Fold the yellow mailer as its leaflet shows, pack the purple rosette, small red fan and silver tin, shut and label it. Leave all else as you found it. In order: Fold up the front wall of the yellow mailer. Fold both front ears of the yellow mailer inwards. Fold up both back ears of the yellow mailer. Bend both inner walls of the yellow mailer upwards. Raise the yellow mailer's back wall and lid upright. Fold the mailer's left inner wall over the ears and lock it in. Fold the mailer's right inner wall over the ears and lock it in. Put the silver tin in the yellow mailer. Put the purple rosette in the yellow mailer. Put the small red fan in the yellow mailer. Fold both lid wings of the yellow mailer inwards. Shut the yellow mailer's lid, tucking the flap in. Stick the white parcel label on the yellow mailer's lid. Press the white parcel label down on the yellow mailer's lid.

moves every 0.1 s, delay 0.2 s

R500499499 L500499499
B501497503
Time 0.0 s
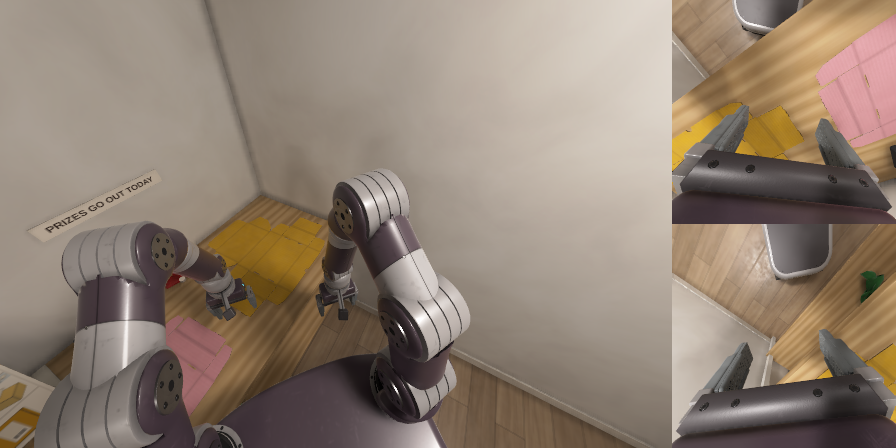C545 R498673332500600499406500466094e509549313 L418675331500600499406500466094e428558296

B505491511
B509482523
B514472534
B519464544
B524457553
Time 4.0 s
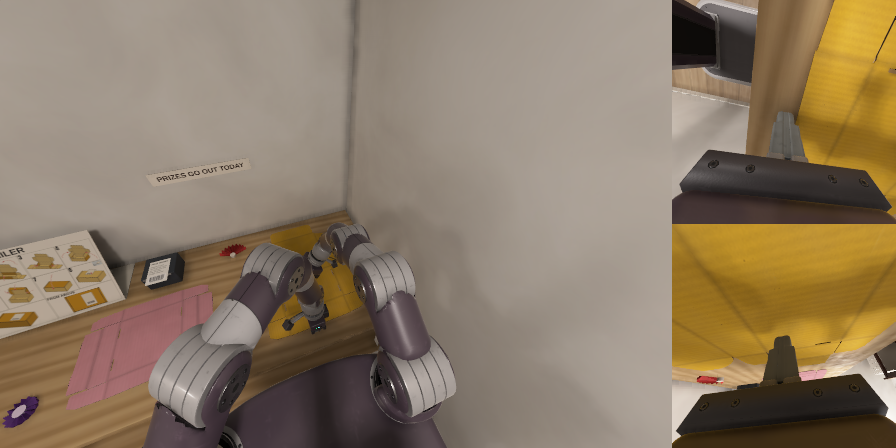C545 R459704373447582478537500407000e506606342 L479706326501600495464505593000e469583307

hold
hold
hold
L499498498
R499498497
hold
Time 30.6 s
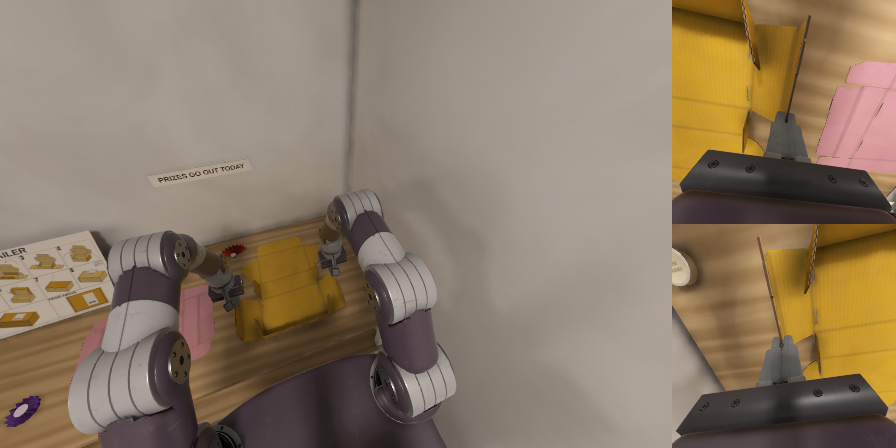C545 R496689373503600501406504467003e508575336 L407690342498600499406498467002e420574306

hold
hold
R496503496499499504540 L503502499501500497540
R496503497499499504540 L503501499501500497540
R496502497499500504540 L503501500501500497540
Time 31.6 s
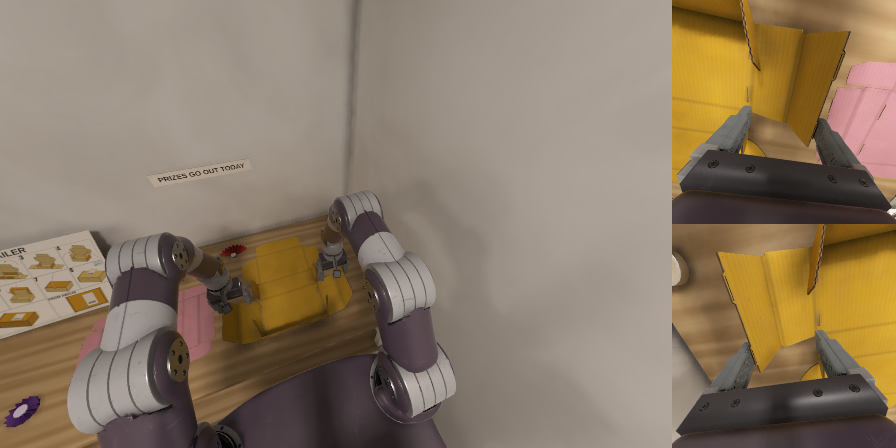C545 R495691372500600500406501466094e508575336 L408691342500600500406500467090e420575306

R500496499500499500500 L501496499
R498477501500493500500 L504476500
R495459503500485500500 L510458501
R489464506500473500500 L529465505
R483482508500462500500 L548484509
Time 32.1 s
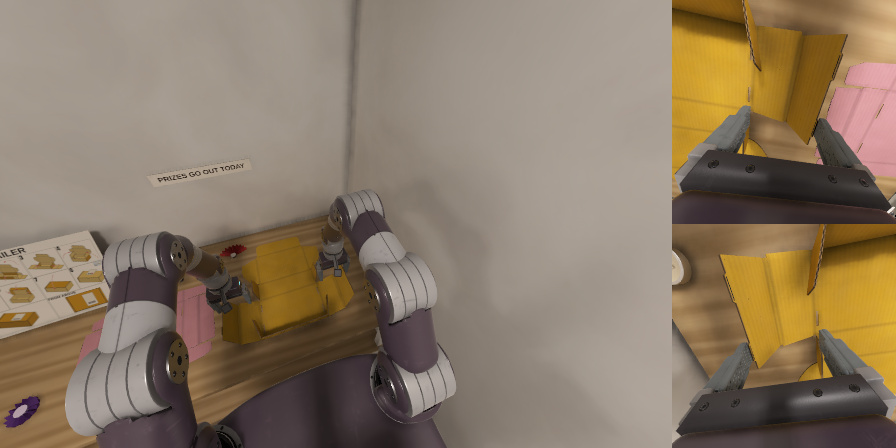C545 R494684373500600500408500460094e509570332 L409685342500600500406500467090e423568302

R480494511500457500500 L556496513
R479498512500456500500 L558501513
R479499510500456500500 L557507511
R479499508501456500500 L553515508
R480500508501456500500 L538531502
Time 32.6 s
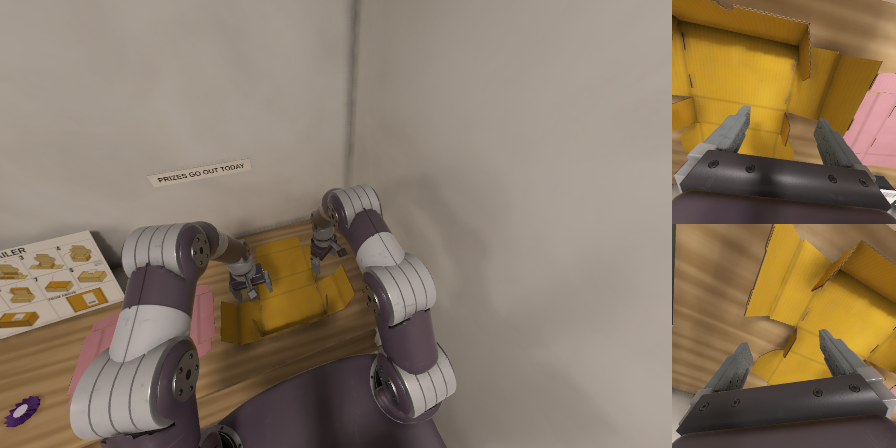C545 R485677378500600499458499409094e504571333 L434679347499600500406499467090e439567305

R480505508501458500500 L523547497
R484522507501468500500 L513555495
R489536505500479500500 L508552494
R495528502500489500500 L505533496
R499512500 L503514497
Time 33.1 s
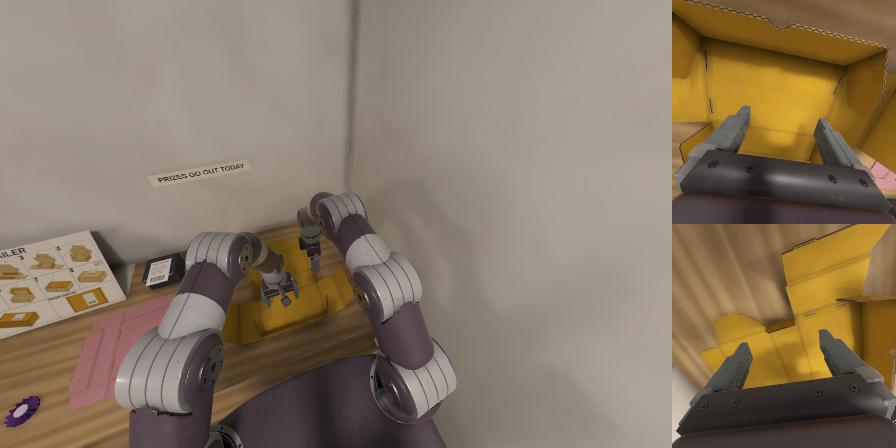C545 R475684383500600500528500404094e498582338 L449700348499600499406499467090e447584314

R500501498
R500499498501500500500
R500499499
L499500500
hold
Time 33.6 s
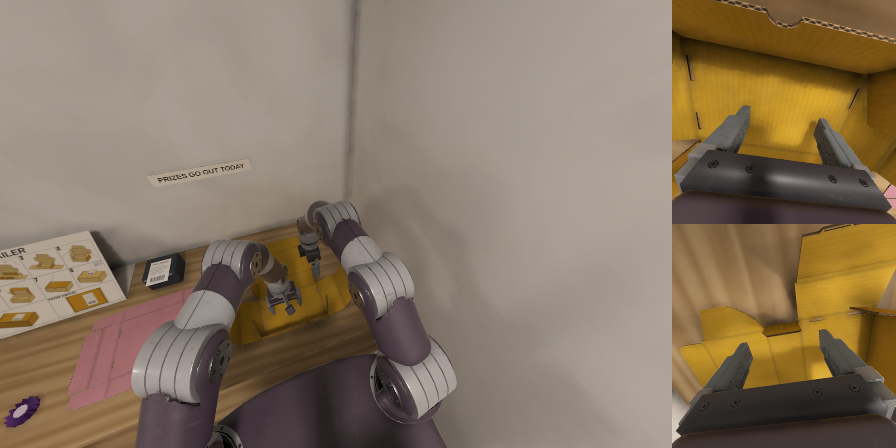C545 R474689384500600500534500406094e497584339 L450706347500600500406500467090e448587315

hold
R499509499 L498506500
R499520499 L497513502
R498525500 L497513502
R498524501 L499509501
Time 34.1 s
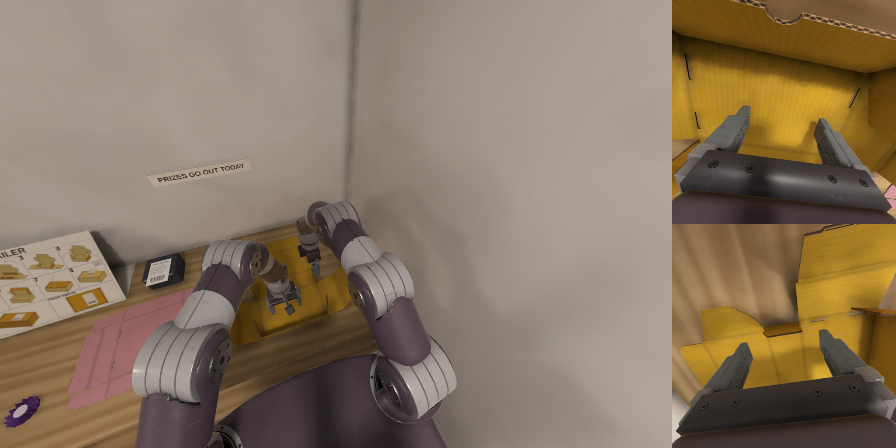C545 R474691384500600500534500406094e497586339 L449707347500600500406500467090e447588315

R499524500 L500506499
R499522500 L500504499
R500513499 L500503499
L500504499
R500500500
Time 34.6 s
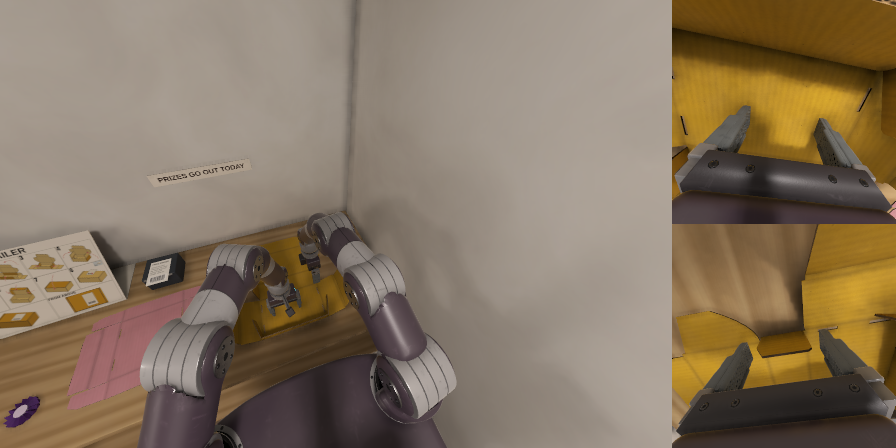C545 R473705384500600500534500406094e495598342 L449712348500600500406500467090e447593316

hold
hold
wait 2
R500499499
R502498495 L500506499
R505495488 L499508501500498501500
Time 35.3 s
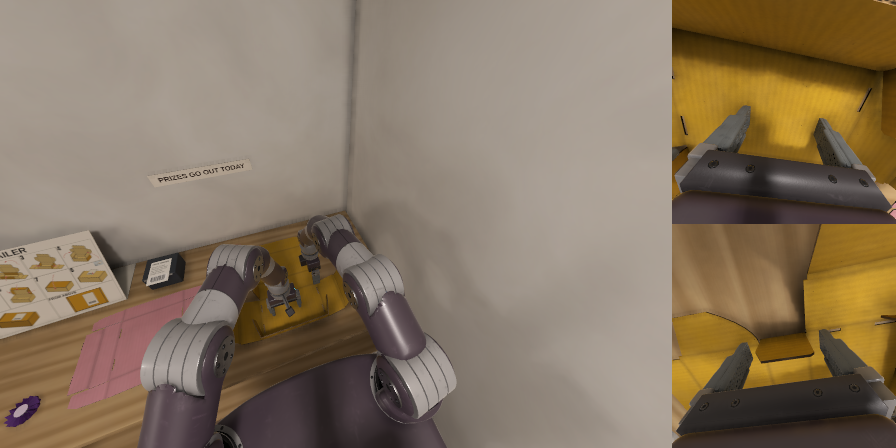C545 R473705385500600500534500406094e495598342 L449712349500600500406500467090e447593317

R506491484499500500500 L499509502
R506487485497500499500 L499510502500498502500
R507486484494499498500
R509486481493497498500
R512488479492496497500
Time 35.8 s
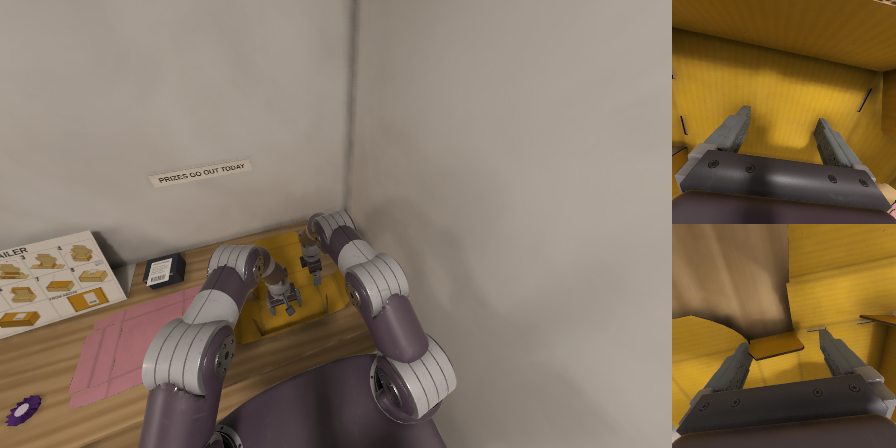C545 R475700380500600500534500406094e496590341 L449712350500600499406500466090e447594318

R513490477491496497500 L499509500500499501500
R513493476492495497500
R513497475494495498500 L500508499500500500500
R513501474496496499500 L500508498501501500500
R512504473
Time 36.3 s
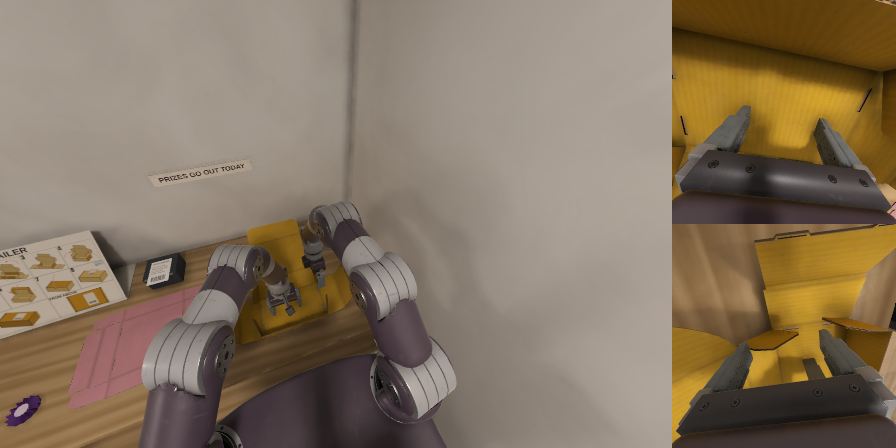C545 R479693372503600492540492409094e498583338 L449712349500600499406500466090e447594318

R510507476498500499500
R506509481502500500500
R504508488503500501500
R502506494
hold
